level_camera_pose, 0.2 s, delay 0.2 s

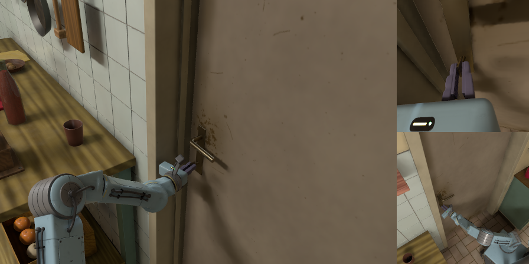R 27 750 896, 62 1 79, 79 -5 -62, 8. Base. Camera 1660, 4 56 83, 100 -7 0
R507688474562501579579495438008 B500500500

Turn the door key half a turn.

R507688473560500580580494440021
